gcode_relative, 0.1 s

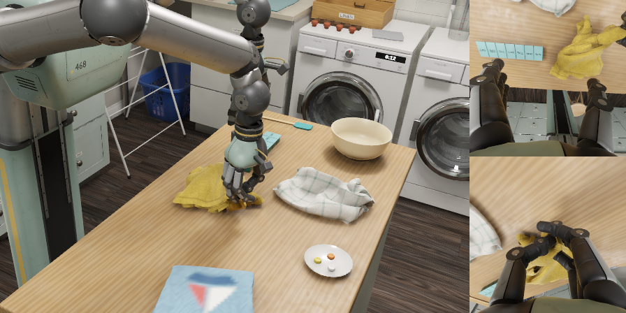R 550 -24 71, 1 0 -100, -54 -84 0, 0, tips 0 5 138, 23 -7 139, 0 18 149, -23 -6 140. L 461 151 192, 0 0 -100, 0 -100 0, 126, tips 0 76 145, 23 -74 147, 0 -74 147, -23 -74 147. Base. Camera 926 -889 708, -37 79 -50, 89 45 6

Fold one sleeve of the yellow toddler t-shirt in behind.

T1 G91 G1 X0.3 Y-3.7 Z9.4
